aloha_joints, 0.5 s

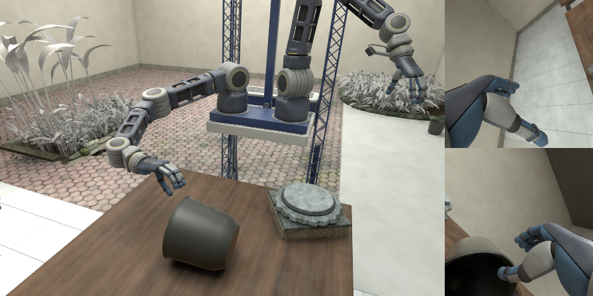R joints 42 100 84 60 -7 58 -100, 832 -73 195, 18 70 -69, 11 68 73, 50, tips 12 8 105, 17 70 106, 3 71 105, -11 71 102. L joints 40 -2 -32 125 39 31 -63, 388 487 401, 0 0 -100, -79 -61 0, 81, tips 13 10 103, 18 -89 104, 3 -89 105, -11 -90 102. Torso joints 577. Camera 1403 287 639, -84 -33 -44, -37 93 1
[0.692, -0.042, -0.556, 2.187, 0.676, 0.537, -1.103, 1.00, 0.013, 0.010, 0.103, 0.018, -0.089, 0.104, 0.003, -0.089, 0.105, -0.011, -0.090, 0.102, 0.735, 1.740, 1.468, 1.042, -0.121, 1.020, -1.750, 0.62, 0.012, 0.008, 0.105, 0.017, 0.070, 0.106, 0.003, 0.071, 0.105, -0.011, 0.071, 0.102, 0.577]

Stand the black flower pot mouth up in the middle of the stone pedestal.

[0.692, -0.042, -0.556, 2.187, 0.675, 0.537, -1.103, 1.00, 0.013, 0.010, 0.103, 0.018, -0.089, 0.104, 0.003, -0.089, 0.105, -0.011, -0.090, 0.102, 0.683, 1.796, 1.506, 0.983, -0.098, 1.008, -1.804, 0.50, 0.012, 0.013, 0.105, 0.017, 0.066, 0.106, 0.003, 0.066, 0.105, -0.011, 0.066, 0.102, 0.577]
